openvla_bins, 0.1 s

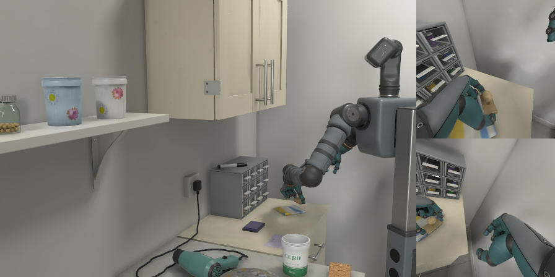R 575 147 1979, -14 99 7, -47 -13 88, 20, tips 15 23 124, 15 71 126, 6 43 75, -10 40 66, -21 39 60. L 416 277 1934, 48 83 29, 33 14 -94, 31, tips 15 -16 124, 15 -78 125, 6 -45 63, -10 -43 56, -22 -42 51. Camera 621, -1 -99 -15

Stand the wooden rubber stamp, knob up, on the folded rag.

128 128 128 128 128 128 52 128 128 128 128 128 128 128 128 128 128 128 128 128 128 128 116 130 124 128 126 127 42 128 128 128 128 128 128 128 128 128 128 128 128 128 128 128
